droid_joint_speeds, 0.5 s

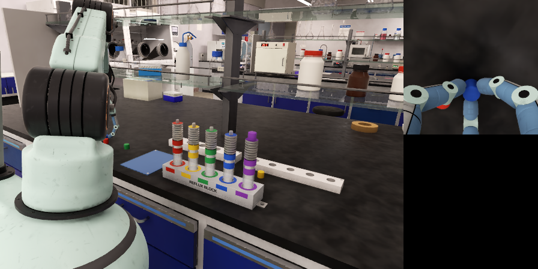R joints -50 54 67 -8 55 55, 389 489 841, 0 0 -100, 100 -2 -1, 15, tips 0 -15 146, 14 8 146, -13 8 145. Torso joints 260. Base. Camera -284 -436 1205, 79 53 -31, 56 -83 2

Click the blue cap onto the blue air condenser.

[0.08, -0.46, 0.47, 0.01, -0.01, -0.08, 1.00, 0.000, 0.004, -0.001, -0.004, -0.004, -0.003, 0.004, -0.001, -0.001, 0.000, 0.000, 0.000, 0.000]
